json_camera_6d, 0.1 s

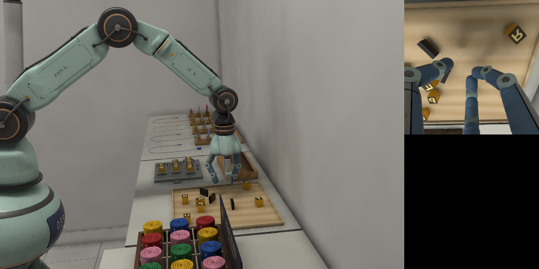R 76 139 1285, 6 96 27, 89 7 -46, 21, tips 0 -38 147, 8 4 147, -7 4 147. Base. Camera 1326, -6 -96 -25
{"arm": {"position": [0.076, 0.139, 1.285], "rotation": [0.456, -0.267, 0.849, 0.888, 0.069, -0.456], "gripper": 0.021, "thumb": [0.000, -0.038, 0.147], "index": [0.008, 0.004, 0.147], "middle": [-0.007, 0.004, 0.147]}, "base": [0.000, 0.000, 0.000]}

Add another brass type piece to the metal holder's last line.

{"arm": {"position": [0.121, 0.134, 1.301], "rotation": [0.547, -0.253, 0.798, 0.835, 0.090, -0.544], "gripper": 0.020, "thumb": [0.000, -0.038, 0.147], "index": [0.006, 0.005, 0.146], "middle": [-0.007, 0.005, 0.148]}, "base": [0.000, 0.000, 0.000]}
